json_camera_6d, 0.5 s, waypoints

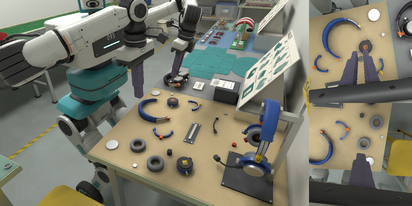R -52 -31 677, 1 83 56, -51 49 -71, 0. L 91 -135 922, -19 76 63, 49 -48 73, 14. Base. Camera 592, -1 -83 -56
{"right": {"position": [-0.052, -0.031, 0.677], "rotation": [0.858, 0.278, -0.432, -0.513, 0.486, -0.707], "gripper": 0.000}, "left": {"position": [0.091, -0.135, 0.922], "rotation": [-0.854, -0.442, 0.275, 0.485, -0.484, 0.728], "gripper": 0.014}, "base": [0.000, 0.000, 0.000]}

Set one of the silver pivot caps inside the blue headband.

{"right": {"position": [-0.052, -0.031, 0.677], "rotation": [0.858, 0.279, -0.431, -0.513, 0.487, -0.707], "gripper": 0.000}, "left": {"position": [0.030, -0.008, 0.938], "rotation": [-0.670, -0.731, -0.129, 0.411, -0.511, 0.755], "gripper": 0.000}, "base": [0.000, 0.000, 0.000]}
